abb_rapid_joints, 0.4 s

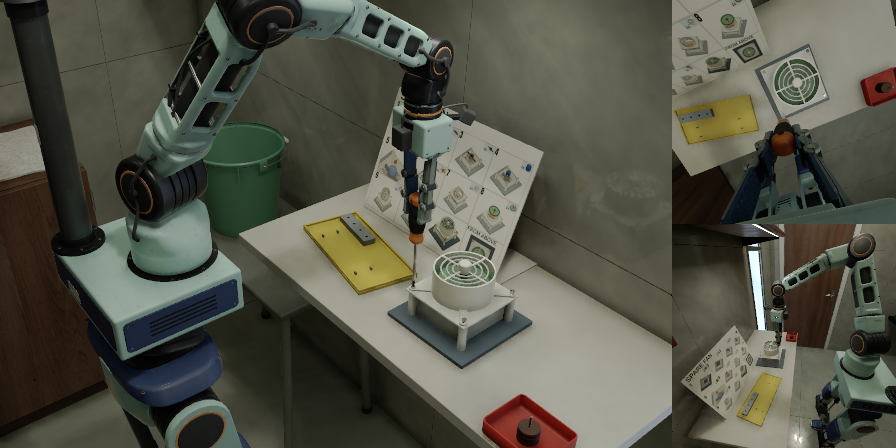R joints 74 30 67 111 -33 60 -165, 435 -158 256, 0 -1 -100, -13 -99 1, 31. Torso joints 445. Base. Camera -381 -992 955, 51 67 -54, 80 -61 0
MoveAbsJ [73.6,30.5,66.6,110.6,-32.8,60.3,-165.1], vmax, fine, tool0;
g_MoveTo 31.0;
Set_torso [445.1];
Set_base [0.0,0.0,0.0];

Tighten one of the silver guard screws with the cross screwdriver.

MoveAbsJ [73.8,30.6,66.6,110.9,-32.8,59.9,-165.4], vmax, fine, tool0;
g_MoveTo 0.4;
Set_base [-0.2,0.1,0.0];
